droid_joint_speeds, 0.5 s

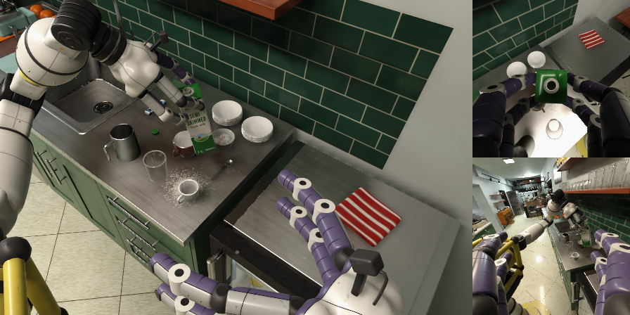R joints 74 17 -22 105 -60 78 -97, 487 17 469, -32 93 -17, 95 30 -13, 202, tips 29 -117 235, 29 116 235, -29 116 235, -29 -116 235. L joints 84 79 -35 123 -88 98 -57, 589 551 281, 64 -10 -76, -17 -99 -1, 59, tips 30 43 233, 29 -42 234, -29 -35 232, -29 36 232. Torso joints 499. Camera 372 -210 910, 30 60 -74, 90 -43 2

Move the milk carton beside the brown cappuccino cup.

[0.00, 0.00, 0.00, 0.00, 0.00, 0.00, 0.00, 0.00, 0.000, 0.000, 0.000, 0.000, 0.000, 0.000, 0.000, 0.000, 0.000, 0.000, 0.000, 0.000, -0.04, -0.01, -0.01, 0.10, -0.02, -0.02, 0.11, 0.78, 0.000, 0.000, 0.000, 0.000, 0.000, 0.000, 0.000, 0.000, 0.000, 0.000, 0.000, 0.000, 0.000]
